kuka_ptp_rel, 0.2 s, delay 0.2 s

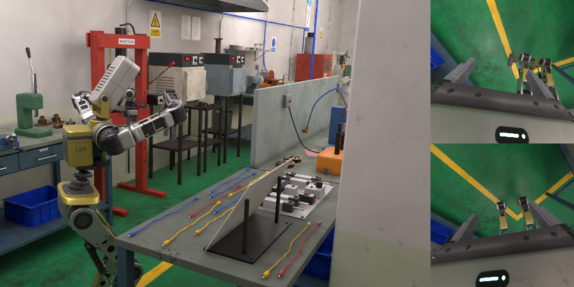R joints 112 5 -87 81 111 -98 79, 400 50 212, 0 0 -100, 0 -100 0, 110. L joints 26 108 -7 121 114 -98 27, 290 394 187, 0 0 -100, 0 -100 0, 110. Torso joints 356. Base. Camera -360 -1984 672, 44 87 -22, 90 -44 4

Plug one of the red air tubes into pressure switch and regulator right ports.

R: PTP_REL {A1 -0.02, A2 0.19, A3 0.02, A4 0.21, A5 0.00, A6 0.02, A7 0.03}
L: PTP_REL {A1 -0.16, A2 0.02, A3 0.21, A4 0.05, A5 0.04, A6 -0.01, A7 0.10}
SET_base({forward 50.7, left -3.0, turn_left -7.11})
